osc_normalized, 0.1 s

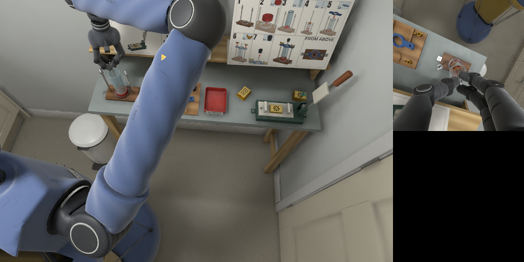R 596 122 1031, -10 5 -99, -65 75 10, 0, tips 0 -8 176, 15 10 178, -15 6 176. Base. Camera 115 -495 1856, 40 19 -90, 44 -90 1

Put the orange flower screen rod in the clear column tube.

[-0.002, -0.003, -0.021, 0.000, 0.000, 0.000, 0.99, 0.000, 0.000, 0.000, 0.000, 0.000, 0.000, 0.000, 0.000, 0.000, 0.000, 0.000, 0.000]
